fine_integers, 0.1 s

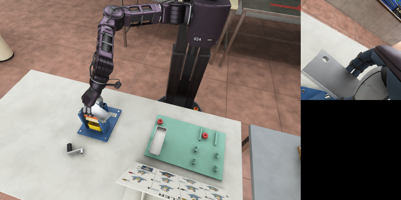R 556 -475 225, 0 0 -100, 83 -55 0, 42, tips 12 12 104, 20 67 105, 5 67 105, -8 35 47, -19 35 43. Base. Camera 954 -222 860, -60 -3 -80, -9 100 3
55552,-47468,22483,-27637,-14877,-7,4226,1188,1203,10449,1965,6687,10532,491,6692,10537,-817,3546,4691,-1853,3469,4257,0,0,0

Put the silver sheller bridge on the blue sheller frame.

55488,-47479,22563,-27643,-14879,-10,2782,1460,3967,9741,1858,5256,10312,509,5249,10192,-823,3559,4678,-1833,3470,4249,-457,-2488,-2
